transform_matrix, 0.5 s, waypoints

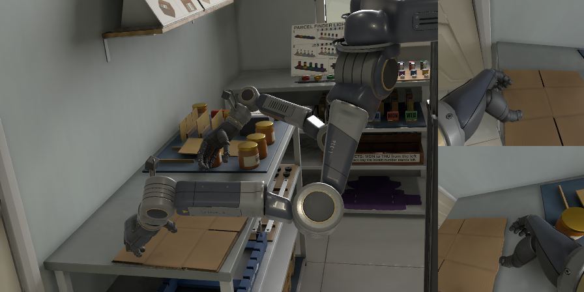R 541 -160 84, -6 76 -65, 95 -16 -27, 68, tips 15 5 124, 21 88 126, 4 89 125, -12 89 122, -28 90 109. L 559 285 83, -12 -70 -70, -96 -9 26, 68, tips 15 -6 124, 21 -88 125, 4 -88 125, -13 -88 121, -27 -90 109. Base. Camera 80 1292 668, 27 -90 -33, -96 -25 -11
right matrix: 0.304 0.951 -0.058 0.541 0.632 -0.155 0.759 -0.160 0.713 -0.268 -0.648 0.084; gripper: 0.068; thumb: 0.015 0.005 0.124; index: 0.021 0.088 0.126; middle: 0.004 0.089 0.125; ring: -0.012 0.089 0.122; little: -0.028 0.090 0.109
left matrix: 0.249 -0.961 -0.122 0.559 -0.703 -0.093 -0.705 0.285 0.666 0.262 -0.699 0.083; gripper: 0.068; thumb: 0.015 -0.006 0.124; index: 0.021 -0.088 0.125; middle: 0.004 -0.088 0.125; ring: -0.013 -0.088 0.121; little: -0.027 -0.090 0.109
base: 0.000 0.000 0.000

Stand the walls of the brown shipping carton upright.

right matrix: 0.151 0.988 -0.014 0.528 0.923 -0.136 0.359 -0.193 0.353 -0.067 -0.933 0.069; thumb: 0.016 0.005 0.125; middle: 0.004 0.088 0.125; little: -0.027 0.090 0.109
left matrix: 0.057 -0.997 -0.058 0.554 -0.974 -0.043 -0.222 0.315 0.219 0.069 -0.973 0.066; thumb: 0.014 -0.005 0.124; ring: -0.012 -0.089 0.122; little: -0.028 -0.090 0.109
